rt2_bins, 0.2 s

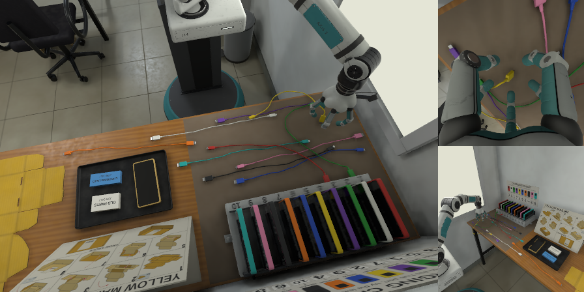R 641 414 869, 6 4 -100, 26 -96 -2, 74, tips 0 -45 147, 43 -14 146, 26 36 147, -26 37 147, -43 -14 147. Base. Camera 981 -56 1599, -38 6 -92, 20 98 -2

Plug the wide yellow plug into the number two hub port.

0 128 128 133 124 133 128 136 128 128 128 128 128 128 128 128 128 128 128 128 128 128 128 128 128 128
